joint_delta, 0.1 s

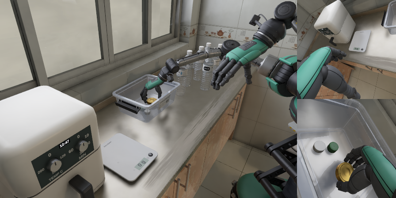R joints 131 49 -124 67 93 -47 29, 734 -384 28, -1 -1 -100, 99 -15 -1, 56, tips 16 12 124, 21 81 125, 4 84 125, -13 78 122, -28 78 109. L joints 145 27 -83 86 89 -97 60, 559 45 328, 0 0 -100, -100 0 0, 96, tips 15 12 123, 21 -106 124, 4 -106 125, -13 -107 122, -28 -104 102. Torso joints 99. Camera 912 589 604, -14 -86 -50, -99 16 1

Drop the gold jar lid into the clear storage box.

R505501502503500495500506t500495500i500506500m500506500r500508500l500508500
